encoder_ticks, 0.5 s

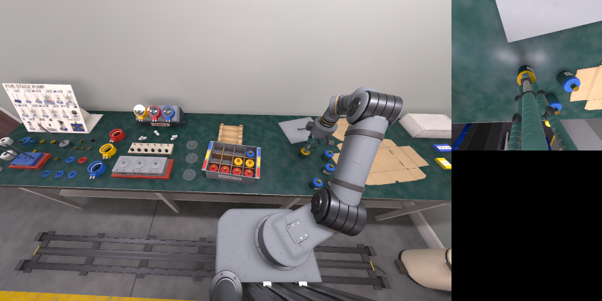R joints 66 -45 45 85 -16 59 -81, 519 -297 74, -1 0 -100, 70 -71 -1, 23. Torso joints 740. Base. Head 0 54. Camera 13 169 764, 58 0 -81, 0 -100 0
2803,1532,2563,3019,1867,2716,1127,23,740,0,0,2048,2048,2667

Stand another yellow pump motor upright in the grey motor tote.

2801,1535,2550,3022,1864,2725,1123,0,740,0,0,2048,2047,2667
